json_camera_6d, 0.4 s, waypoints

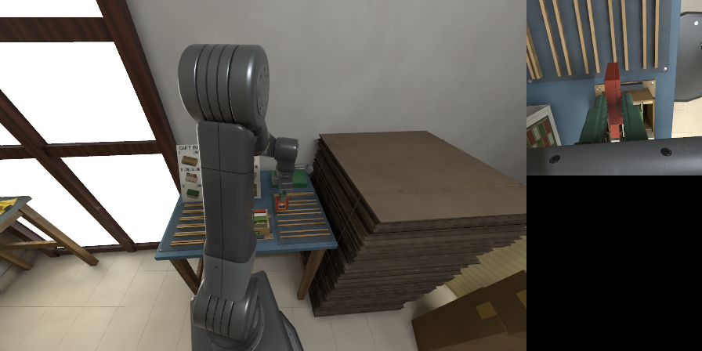R 80 86 730, 0 77 64, 7 63 -77, 15. Base. Camera 1530, 0 -77 -63
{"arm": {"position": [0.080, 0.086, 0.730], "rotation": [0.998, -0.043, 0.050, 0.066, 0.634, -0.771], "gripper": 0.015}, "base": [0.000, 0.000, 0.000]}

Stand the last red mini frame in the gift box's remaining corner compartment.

{"arm": {"position": [-0.011, 0.130, 0.682], "rotation": [0.997, -0.041, 0.062, 0.074, 0.633, -0.770], "gripper": 0.008}, "base": [0.000, 0.000, 0.000]}
